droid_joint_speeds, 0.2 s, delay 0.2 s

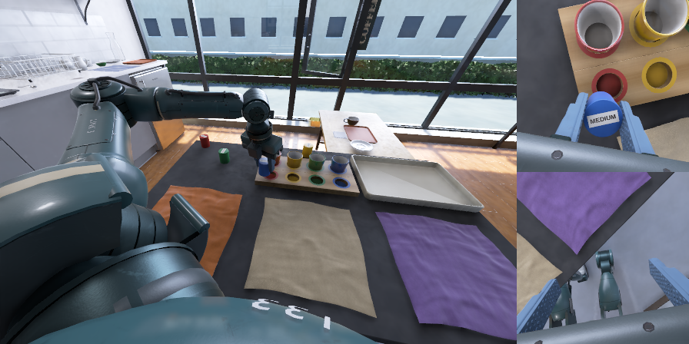R joints 113 49 -85 117 114 -103 72, 358 -179 980, 0 0 -100, 0 -100 0, 110. L joints 119 74 -118 117 86 -77 51, 436 349 852, 25 4 -97, 14 -99 0, 38. Torso joints 252. Base. Head 43 39. Camera 92 58 1191, 57 53 -63, 68 -73 0

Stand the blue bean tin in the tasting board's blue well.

[0.00, 0.00, 0.00, 0.00, 0.00, 0.00, 0.00, 0.00, -0.18, -0.57, 0.11, -0.31, 0.09, 0.08, 0.22, 0.70, 0.000, 0.000, 0.000, 0.00, 0.00, 0.00]
